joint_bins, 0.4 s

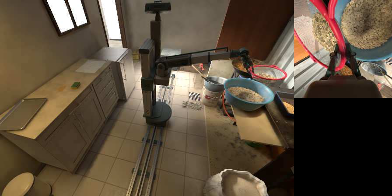R joints 4 105 154 154 -2 -69 -86, 922 -70 355, 58 -8 -81, -80 11 -59, 15. Torso joints 555. Base. Camera 271 -1392 1053, -22 72 -66, 96 26 -5

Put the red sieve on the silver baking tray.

128 131 129 129 128 125 128 1 128 128 128 128
